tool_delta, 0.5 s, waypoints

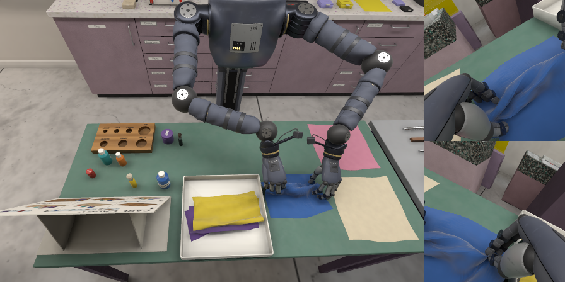R 271 764 362, 26 96 -9, 5 -11 -99, 0, tips 12 46 122, 21 53 126, 4 56 126, -13 47 121, -28 49 109. L 423 808 387, -19 98 -4, -4 3 100, 40, tips 17 -27 127, 20 -75 127, 4 -89 126, -13 -95 122, -28 -95 107. Base. Camera 826, 2 80 59, 100 -3 0

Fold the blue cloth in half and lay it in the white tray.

R500502501500500500500t505511496i499490496m501493497r500500500l500500500 L499498505502500500510t498511497i501497498m500512499r500517500l500514503 B500500500
